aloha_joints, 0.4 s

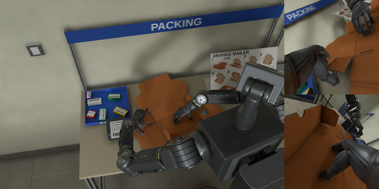R joints 43 31 -75 84 76 -44 -42, 459 -35 13, 2 2 -100, 16 99 3, 81, tips 13 -8 103, 18 87 105, 3 89 105, -10 90 102, -23 88 86. L joints 31 40 -52 69 128 -29 -89, 563 172 39, 29 -38 -88, -53 70 -48, 29, tips 12 -10 91, 13 -67 91, 5 -36 62, -8 -34 55, -18 -33 50. Torso joints 832. Base. Camera -295 492 1327, 61 -22 -76, -40 -92 -5
[0.535, 0.693, -0.907, 1.207, 2.242, -0.512, -1.549, 0.36, 0.012, -0.010, 0.091, 0.013, -0.067, 0.091, 0.005, -0.036, 0.062, -0.008, -0.034, 0.055, -0.018, -0.033, 0.050, 0.755, 0.541, -1.301, 1.469, 1.330, -0.761, -0.729, 1.00, 0.013, -0.008, 0.103, 0.018, 0.087, 0.105, 0.003, 0.089, 0.105, -0.010, 0.090, 0.102, -0.023, 0.088, 0.086, 0.832, 0.000, 0.000, 0.000]

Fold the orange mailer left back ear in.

[0.397, 0.631, -0.701, 1.250, 2.412, -0.581, -1.794, 0.34, 0.016, -0.012, 0.091, 0.013, -0.067, 0.091, 0.005, -0.036, 0.062, -0.008, -0.034, 0.055, -0.018, -0.033, 0.050, 0.756, 0.520, -1.314, 1.436, 1.319, -0.770, -0.722, 1.00, 0.016, -0.007, 0.103, 0.018, 0.089, 0.104, 0.003, 0.096, 0.105, -0.010, 0.090, 0.102, -0.023, 0.087, 0.086, 0.831, 0.000, 0.000, 0.000]
